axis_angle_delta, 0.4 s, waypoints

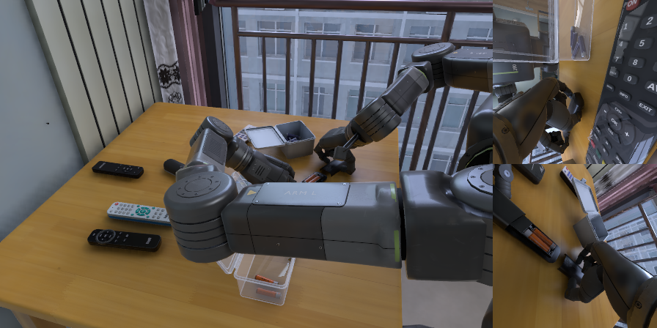R 434 -126 -2, 0 -24 -97, 100 -9 2, 19, tips 17 22 107, 17 70 108, 6 43 68, -10 40 60, -21 40 55. L 453 54 11, -7 -64 -76, 99 -11 0, 13, tips 13 -33 122, 14 -77 123, 6 -45 63, -10 -43 56, -22 -42 51. Base. Camera 51 588 573, 57 -58 -58, -74 -67 -5

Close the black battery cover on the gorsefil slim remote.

right position: 0.1 0.0 1.9; rotation: -0.56 -0.10 0.82 0.3; gripper: 0.5; thumb: 0.0 0.2 -0.1; index: 0.0 -0.4 -0.2; middle: 0.0 0.1 -0.3; ring: 0.0 0.0 -0.1; little: 0.0 0.1 -0.2
left position: -0.1 0.0 -0.5; rotation: 0.81 -0.52 -0.28 0.4; gripper: 0.0; thumb: 0.7 -3.9 -2.1; index: 1.2 5.7 -2.9; middle: 0.0 0.1 0.0; ring: 0.0 0.1 0.0; little: 0.0 0.0 0.0
base: 0.0 0.0 0.0
